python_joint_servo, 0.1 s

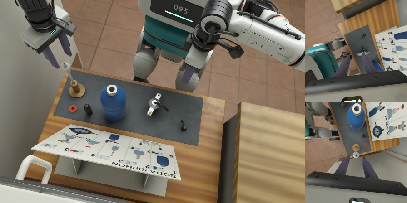R joints 129 58 -109 104 -67 99 -33, 417 -299 256, 0 0 -100, 98 -22 0, 48. L joints 122 34 -85 118 124 -97 -6, 306 101 277, 0 0 -100, 100 -6 0, 48. Torso joints 306. Base. Camera 719 73 931, -38 -6 -92, -37 92 10
right.servo_j([2.255, 1.006, -1.902, 1.813, -1.165, 1.736, -0.568])
right.gripper.move(0.048)
left.servo_j([2.127, 0.588, -1.486, 2.061, 2.169, -1.684, -0.098])
left.gripper.move(0.048)
torso.move(0.306)
base.move(0.000, 0.000, 0.000)

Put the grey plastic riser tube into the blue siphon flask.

right.servo_j([2.243, 1.012, -1.906, 1.825, -1.176, 1.723, -0.565])
left.servo_j([2.127, 0.588, -1.486, 2.060, 2.169, -1.684, -0.097])
